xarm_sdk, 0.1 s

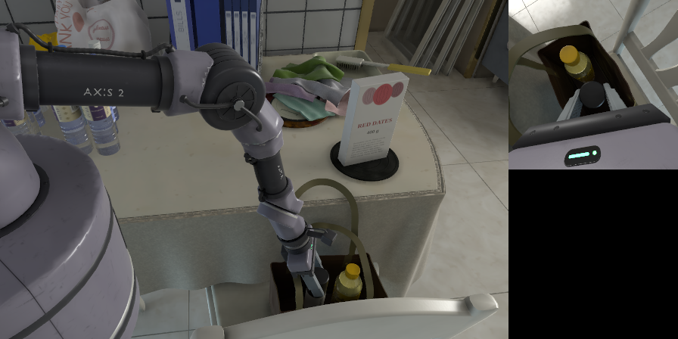R 477 -285 635, 18 -35 -92, -89 -46 0, 47. Camera -29 -483 1450, 59 46 -66, 61 -79 0
arm.set_servo_cartesian([476.7, -284.9, 634.6, 179.9, -23.4, -62.5])
arm.set_gripper_position(366)

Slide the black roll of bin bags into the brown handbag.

arm.set_servo_cartesian([477.5, -284.2, 633.6, 180.0, -23.4, -62.5])
arm.set_gripper_position(529)
